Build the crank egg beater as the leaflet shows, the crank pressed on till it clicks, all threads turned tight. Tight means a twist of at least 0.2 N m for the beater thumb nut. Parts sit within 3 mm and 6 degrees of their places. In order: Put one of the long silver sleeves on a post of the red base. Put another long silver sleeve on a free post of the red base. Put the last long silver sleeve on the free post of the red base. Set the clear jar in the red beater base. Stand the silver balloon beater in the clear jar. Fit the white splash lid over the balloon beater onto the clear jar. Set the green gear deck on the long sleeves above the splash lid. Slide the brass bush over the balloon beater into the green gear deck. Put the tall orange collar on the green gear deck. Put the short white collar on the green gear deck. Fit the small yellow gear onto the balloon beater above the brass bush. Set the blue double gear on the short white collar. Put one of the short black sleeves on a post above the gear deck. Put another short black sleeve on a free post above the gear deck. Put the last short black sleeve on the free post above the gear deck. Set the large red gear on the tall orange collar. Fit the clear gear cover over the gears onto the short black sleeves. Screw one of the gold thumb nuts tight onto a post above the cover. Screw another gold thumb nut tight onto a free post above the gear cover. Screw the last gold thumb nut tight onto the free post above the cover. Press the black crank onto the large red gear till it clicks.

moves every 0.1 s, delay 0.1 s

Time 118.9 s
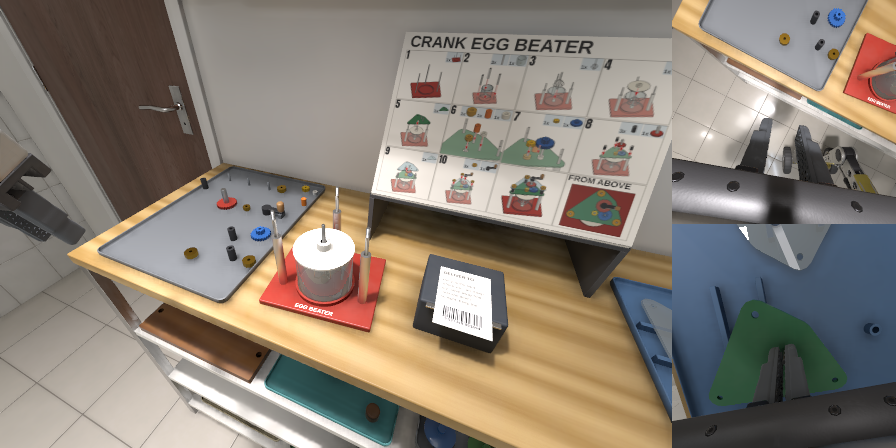C537 R670592277480598508535500594005e630534222 L424551310505594534599500485027e373527246

R465489514500510499500
R457487517499512499500
R453486519499513499500
R452486520499514499500e498502495
R452486519499514499500e500503500
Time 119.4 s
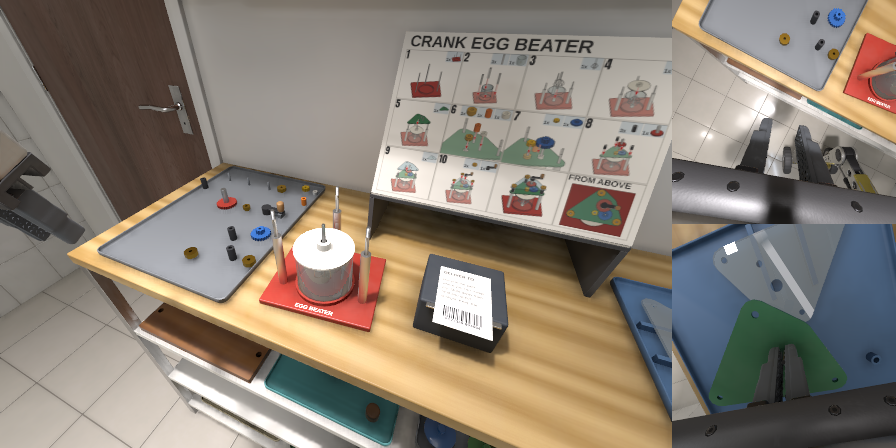C537 R651586285485598510552499585005e629535214 L424550310505594534599500485027e373527247

R452486519498514499500
R452485520498514499500
R452485520498514499500
R452486519499514499500
R452486519499514499500
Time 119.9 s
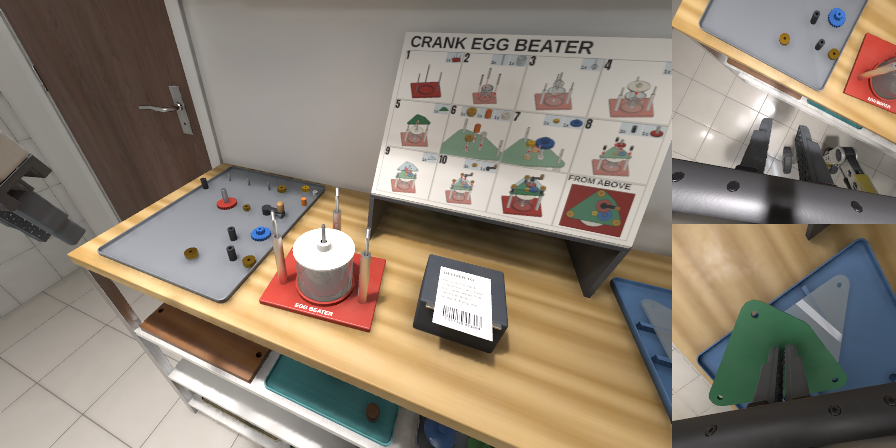C537 R622578297491599511574499567005e630534221 L424551310505594533599500485027e373527246

R452486520498514500500
R452486520498514500500
R452486519498514499500
R452486519498514499500
R451486519498514500500
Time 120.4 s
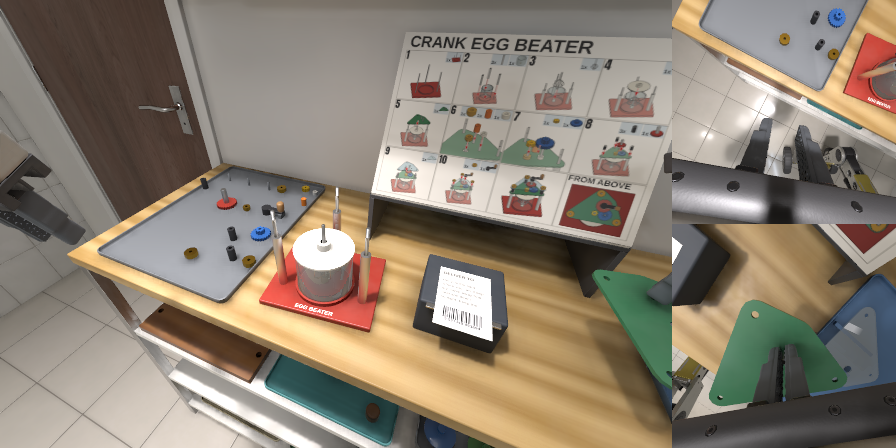C537 R596570307496599509589499545005e629532242 L424551310505594534599500485027e373527247

R452485519498515500500e487489548
R452485519498515500500e484486547
R452485519499514500500
R452486519498514500500
R452486519498514500500
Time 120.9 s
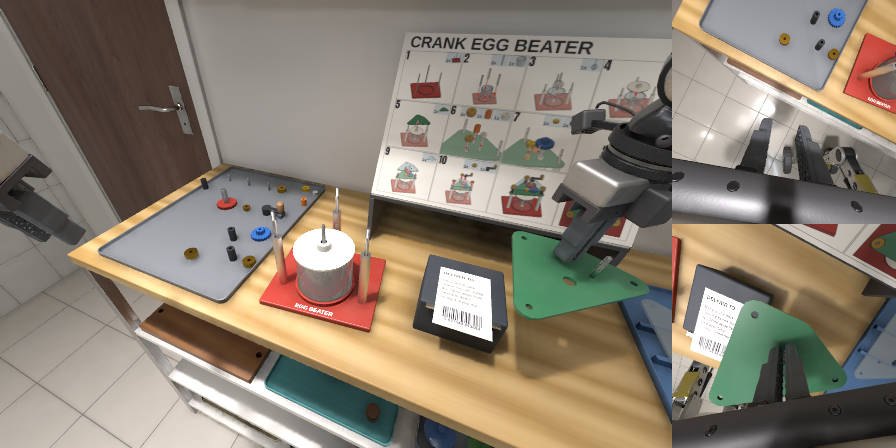C537 R570563318499600507598500520005e619526268 L424551310505594534599500485027e373527246

R451486518498514500500
R451486518498514500500
R452486519499514500500e461483534
R452486519499514500500
R453486518498513501500
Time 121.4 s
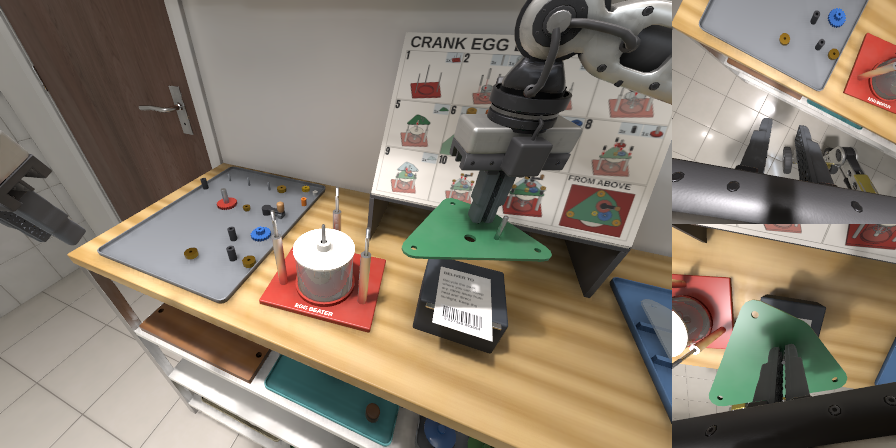C537 R547556327501600503600500496005e604519285 L424551310505594533599500485027e373527246

R454487517498513501500e458483521
R462489514499511501500e464482514
R472491511500508500500e472486508
R485495506500504500500
hold
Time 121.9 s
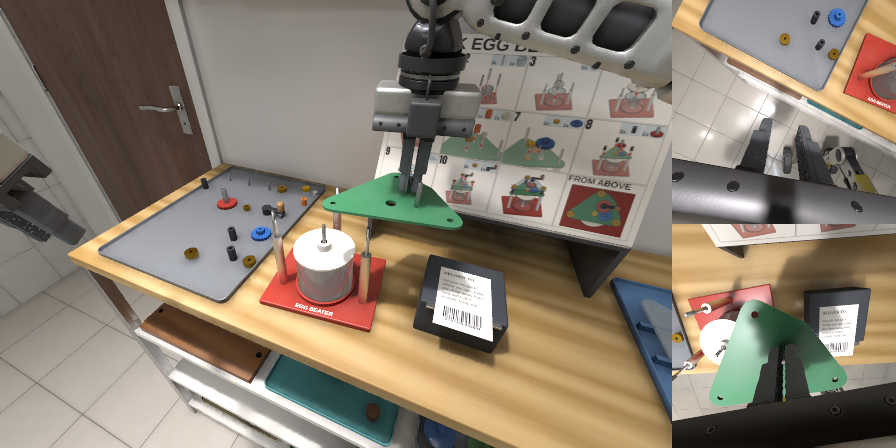C537 R525550335501600500597499475005e583511296 L424551310505594533599500485027e373527247

R501499500500500501500
hold
R499500500
R491500503
R482500507
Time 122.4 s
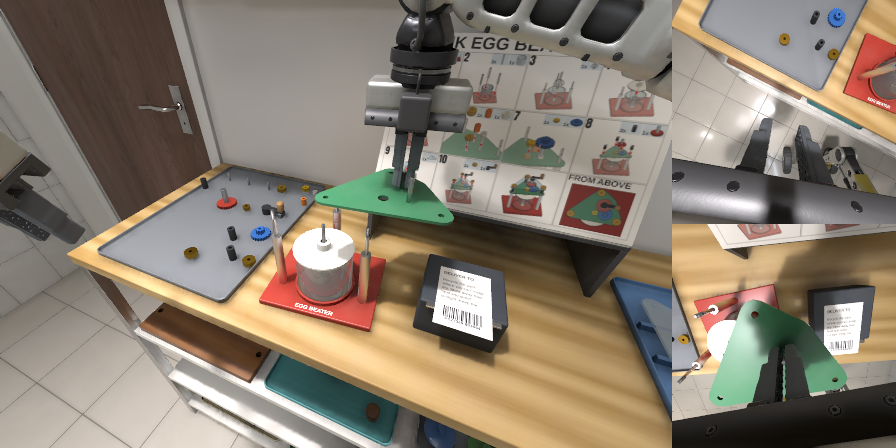C537 R524549336500600500597500474005e582510296 L424550310505594534599500485027e373527247

R471501511
R464502513
R464502513500500501500
R469502511
R481507507
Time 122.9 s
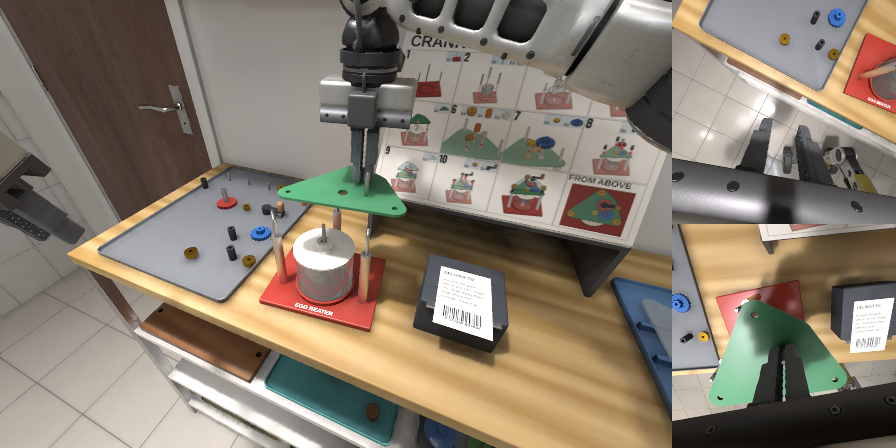C537 R509550342500600499597500474005e566510300 L424551310505594534599500485027e373527247

R491512503
R498515501
R499515500
R500513500
R500509500
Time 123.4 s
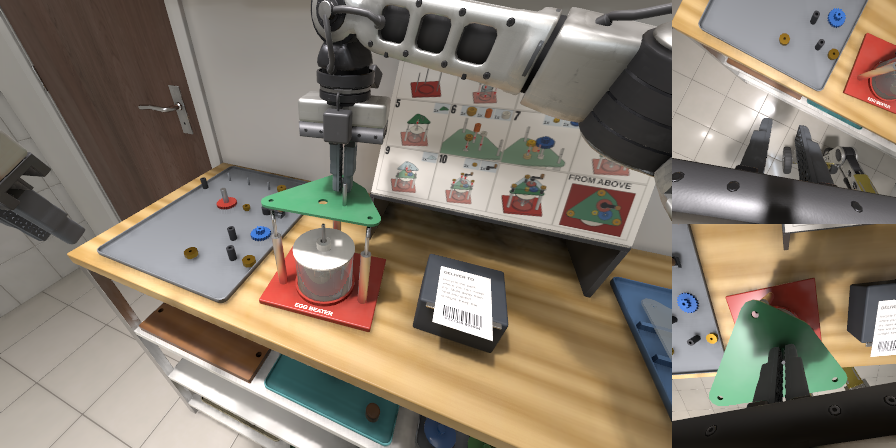C537 R503556344499600500597501474005e561513301 L424551310505594534599500485027e373527247

R500506500
R500505500
R500503500
hold
hold
